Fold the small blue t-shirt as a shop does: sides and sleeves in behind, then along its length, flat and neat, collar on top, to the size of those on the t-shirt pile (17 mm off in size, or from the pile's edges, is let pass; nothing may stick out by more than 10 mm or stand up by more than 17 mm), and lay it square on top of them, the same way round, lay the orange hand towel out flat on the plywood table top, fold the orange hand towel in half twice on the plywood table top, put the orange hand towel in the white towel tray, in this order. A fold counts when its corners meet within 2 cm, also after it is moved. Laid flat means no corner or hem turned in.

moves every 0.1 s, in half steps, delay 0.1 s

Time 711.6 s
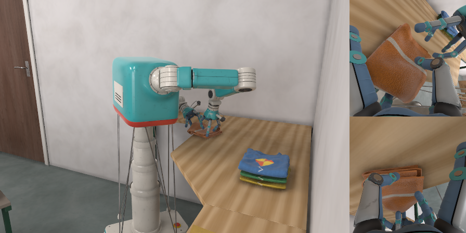C516 R547630627486597522403483516045t500471623i596500608m500529623r404500609e576550552 L536631654556550434532413462040t500526624i596500608m500473623r407500611e454596739

R500512500
R498512500
R498516500
R498516500
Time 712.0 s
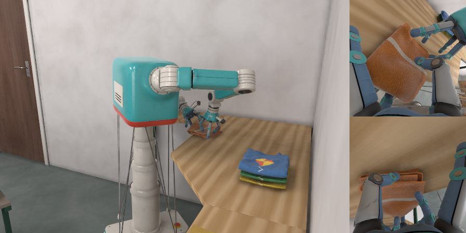C516 R547633627487597522403483515046t500471623i596500608m500530623r404500609e575552552 L536631654556550434532413462040t500526624i596500608m500473623r407500611e454596739

R498512500
R500508500t500502500m500498500
R502504498t500504499i499500501m500495499
R504500498500500502500t500503500i501500500m500497500
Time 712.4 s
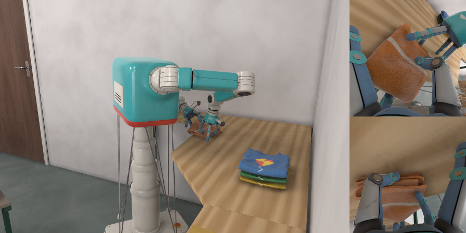C516 R547636627487597522403483515044t500472623i596500608m500529623r404500609e575554552 L536631653556550434532413462040t500526624i596500608m500473623r407500611e454596739

R506498498502500504500t500504499i500500501m500494499
R504498498502500504500t500511496i497500503m500484494r502500502
Rt500518492i495500504m500474488r505500504
Rt500515494i493500506m500479490r507500505
